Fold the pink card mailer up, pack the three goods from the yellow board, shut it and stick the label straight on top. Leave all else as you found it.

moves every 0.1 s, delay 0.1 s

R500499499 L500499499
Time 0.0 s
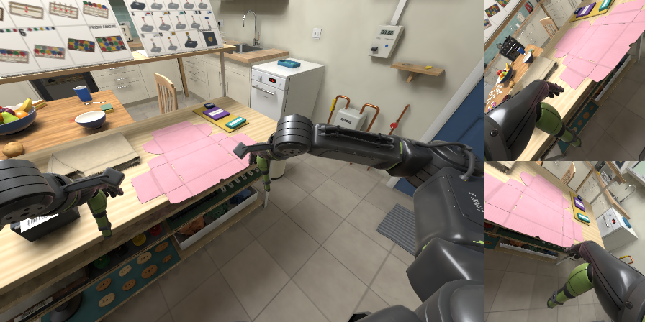C541 R514597347500600499468501595096t515488623i521606624m504606625r487607622l472604602e598560314 L424592310500600500532500405096t515512623i521394624m504394625r487393622l472396602e375569242 E482541

E510505
E533517
E558530
E570537
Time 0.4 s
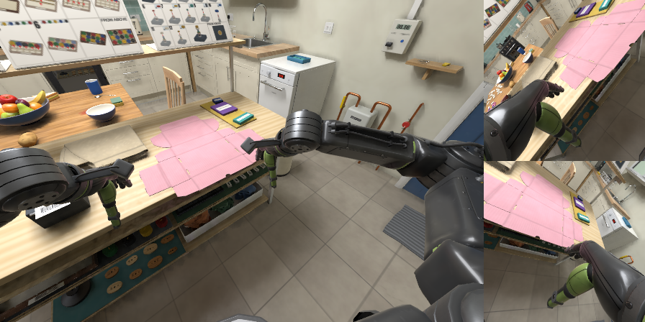C544 R527596346500600499479501598096t515488623i521606624m504606625r487607622l472604602e606559304 L433591319500600499522499402096t515512623i521394624m504394625r487393622l472396602e377567256 E488544

E559531
hold
hold
hold
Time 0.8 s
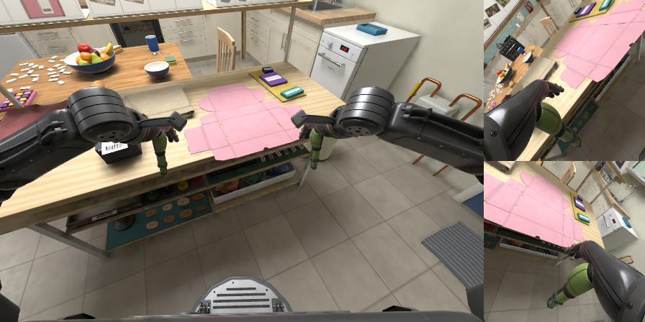C550 R550594340500600499499501600096t515488623i521606624m504606625r487607622l472604602e619556283 L453588332500600499502499400096t515512623i521394624m504394625r487393622l472396602e386565282 E500550

hold
hold
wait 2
B501498502
B505491507
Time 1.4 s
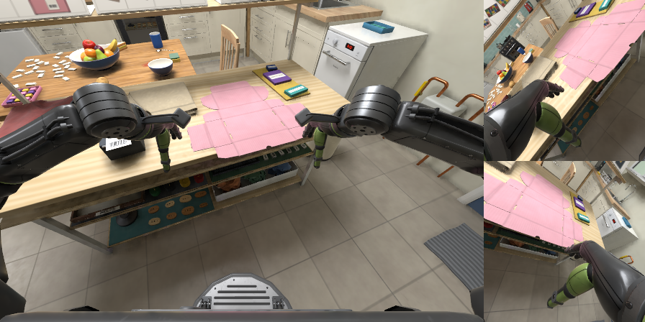C550 R551594339500600499499501600096t515488623i521606624m504606625r487607622l472604602e620556282 L454588332500600499501499400096t515512623i521394624m504394625r487393622l472396602e386565283 E500550

B512482514
B518473521
B523464527
B528457533
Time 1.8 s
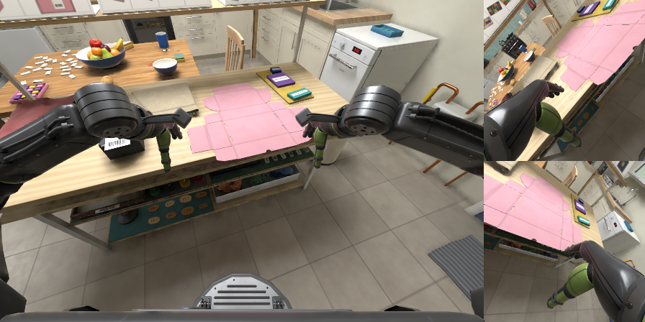C550 R551593340500600499499501600096t515488623i521606624m504606625r487607622l472604602e621556282 L454588333500600500501500400096t515512623i521394624m504394625r487393622l472396602e387565284 E500550

B532452538
B535448542
B537445543
B537444544
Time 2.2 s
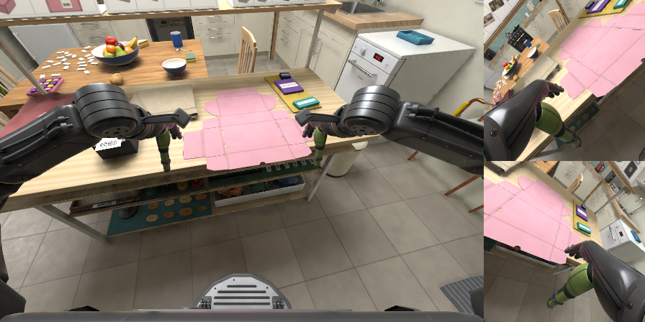C550 R550594340500600499499501600096t515488623i521606624m504606625r487607622l472604602e620556283 L453588333500600500501500400096t515512623i521394624m504394625r487393622l472396602e386565283 E500550

B537445543
B535448542
B532452538
B528457534
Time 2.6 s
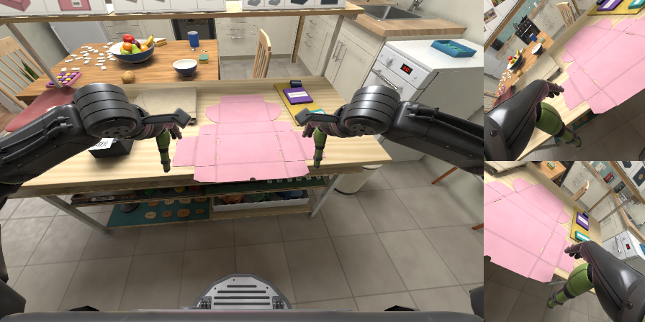C550 R550594339500600499499501600096t515488623i521606624m504606625r487607622l472604602e619556282 L453588332500600499501499400096t515512623i521394624m504394625r487393622l472396602e385565282 E500550

B524464529
B519472522
B512480515
B506490508
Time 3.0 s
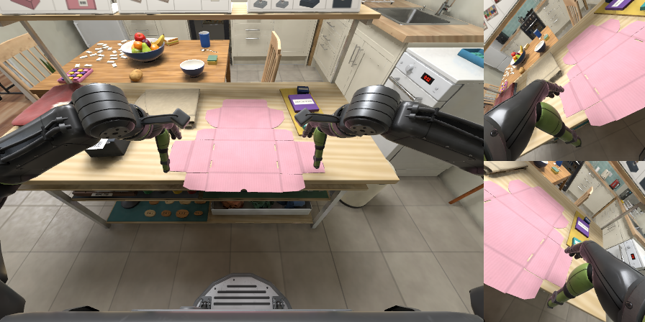C550 R550594339500600499499501600096t515488623i521606624m504606625r487607622l472604602e618556281 L453588332500600499501499400096t515512623i521394624m504394625r487393622l472396602e385565281 E500550

hold
hold
hold
hold
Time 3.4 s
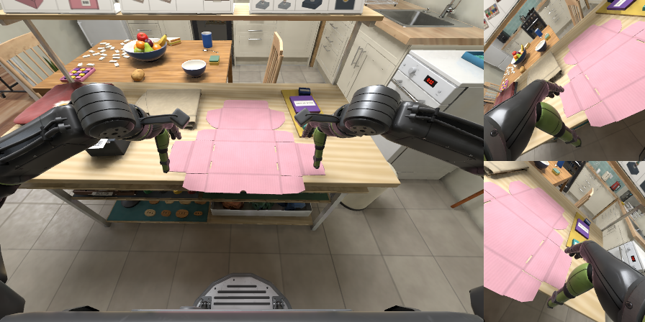C550 R550593339500600499499501600096t515488623i521606624m504606625r487607622l472604602e620556282 L453588332500600500502500400096t515512623i521394624m504394625r487393622l472396602e386565283 E500550

hold
hold
hold
hold
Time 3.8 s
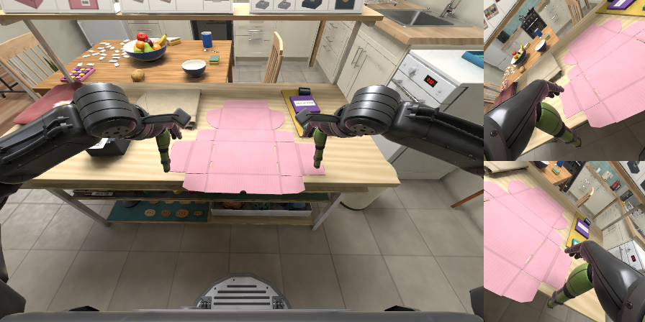C550 R550594339500600499499501600096t515488623i521606624m504606625r487607622l472604602e619556282 L453588332500600499501499400096t515512623i521394624m504394625r487393622l472396602e386565283 E500550

R506494521506500500500t500506501i500494501m500493500r500493500l500495503 L494498522505500500500t500494501i500506501m500507500r500507500l500505503
R512490543513501500500t500512501i500488501m500488500r500488500l500491505 L490498545510501500500t500489501i500512501m500512500r500512500l500509505
R515490552515501500500t500513501i500487501m500488500r500488500l500491504 L488498555512501500500t500487501i500513501m500512500r500512500l501509504
R514489552515500500500t500505500i500496500m500495500r500495500l501496502 L488498554513501500500t500495500i500504500m500505500r500505500l501504502
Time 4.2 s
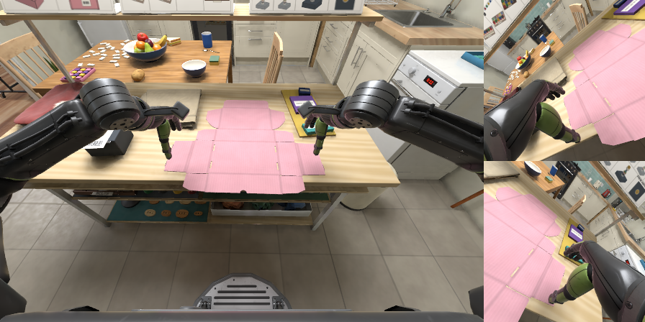C550 R555591355500599513500487599080t515499624i521594626m504595625r488595622l472596607e619557283 L450588348500599510500510401081t515501624i521406626m504405625r488404622l472404607e387567283 E500550

R514488552516500500500t500504500i500497500m500495500r500496500l500499501e495502506 L488497554513500500500t500498500r500504500l500503501
R513488549516501500500t500508501i500496500m500498500l500498501 L487497553513500500500t500491501i500504500m500503500r500503500l500502501
R510491534512501500500t500502500i500498500m500497500l500498501 L488497552513501500500t500497500i500503500e508505507
R505495517t500509500i500497500m500498500 L489498547512501500500t500490500i500504500e507504506
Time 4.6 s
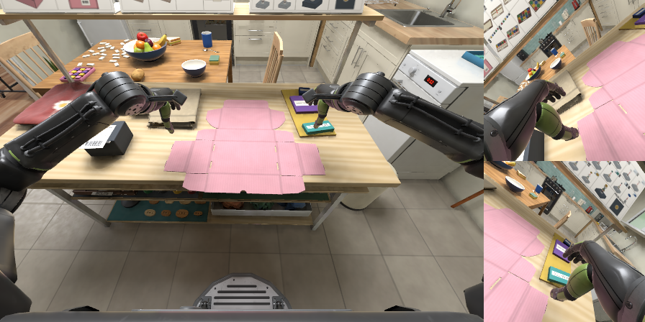C550 R560587375500595532501468595070t515506625i521590626m504592625r488592622l472594608e617559285 L445587372500596527499527404070t515495625i521410626m504408625r488408622l472407608e390569285 E500550

R501498505503500500500t500497500i500501500m500499500l500499500 L493498529508500500500t500501500i500500499e505501505
Rt500497500 Lt500503500i500499500e502500502
hold
hold
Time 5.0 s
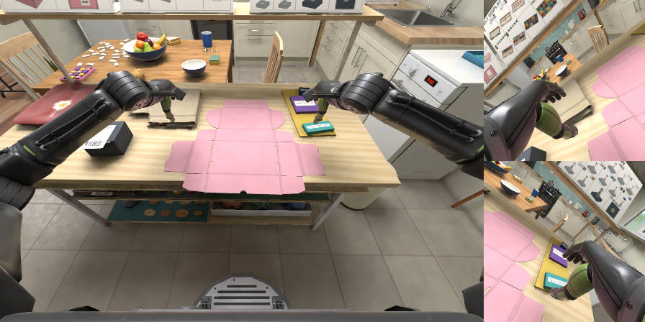C550 R560587377500594534501466594072t515504625i521591626m504590625r488592622l472593608e617559285 L443587380500594534499534406072t515496625i521409625m504409625r488409622l472407608e391569287 E500550

hold
R500499500
L500498499
hold
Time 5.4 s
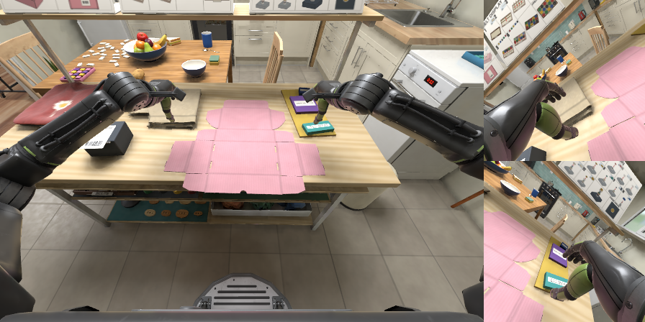C550 R560587377500594534501466594072t515503625i521591626m504590625r488592622l472593608e617559285 L443587380500594534499534406072t515496625i521409626m504409625r488409622l472407608e391569287 E500550

hold
hold
R502512508502500500500 L501512509502501500500
R504526518503500500500 L503525518504501499500
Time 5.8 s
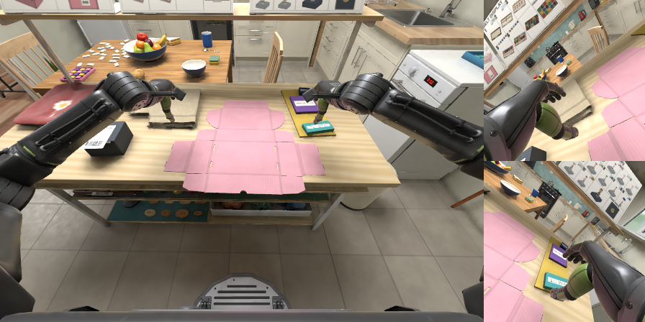C550 R560589378500593536501464593072t515503625i521591626m504590625r488592622l472593608e616560286 L443588381500594535499535406072t515496625i521409626m504409625r488409622l472407608e391570287 E500550

R504533523503500500500 L504532521504500499500
R503532523504500500500 L504530521504499500500
R504531521505500500500 L504530520504500500500
R504531519505500500500 L504530518504500500500
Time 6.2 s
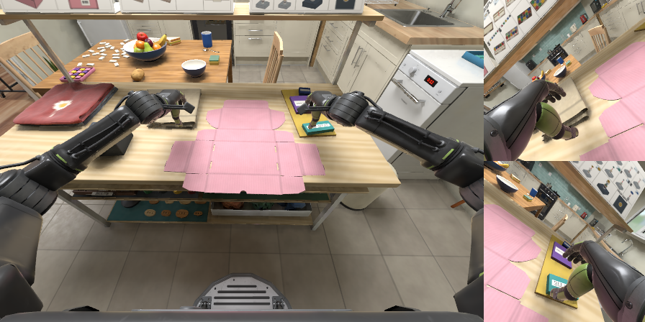C550 R562603388500592540500460592072t515503625i521591626m504590625r488592622l472593608e612568288 L445602391501592540499540408072t515496625i521409626m504409625r488409622l472407608e397577289 E500550

R502532510e492515503 L502531509503500500500
R500531500 L501531500
R500521496 L500522497
R500511497 L500512498
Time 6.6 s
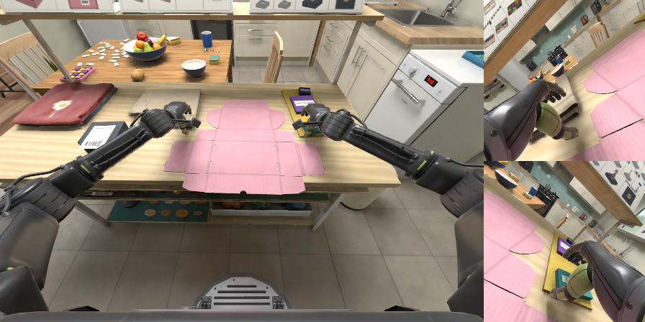C550 R563616390500591542500458591072t515503625i521591626m504590625r488592622l472593608e610573288 L445615393501591542499542409072t515496625i521409626m504409625r488409622l472407608e400584288 E500550

R500506499 L499506499
R500507500 L499506499
R500504500 L500505499
hold
